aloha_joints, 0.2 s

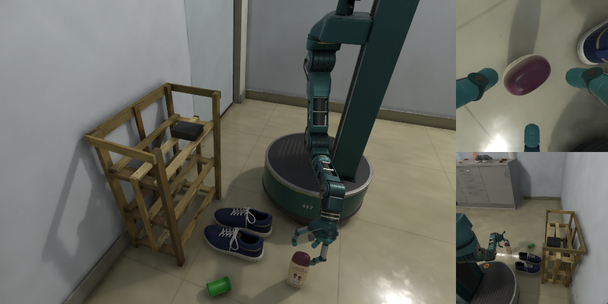R joints -108 28 65 -10 -50 165, -25 530 211, 30 16 -94, 49 -87 0, 80, tips 0 -48 153, 42 24 153, -42 24 153. Torso joints 103. Camera 42 1165 1063, 29 -76 -58, -93 -36 0
[-1.885, 0.484, 1.133, -0.178, -0.871, 2.881, 0.54, 0.000, -0.048, 0.153, 0.042, 0.024, 0.153, -0.042, 0.024, 0.153, 0.103]

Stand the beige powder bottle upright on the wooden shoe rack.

[-1.871, 0.500, 1.023, -0.175, -0.772, 2.878, 0.54, 0.000, -0.048, 0.153, 0.042, 0.024, 0.153, -0.041, 0.024, 0.153, 0.103]
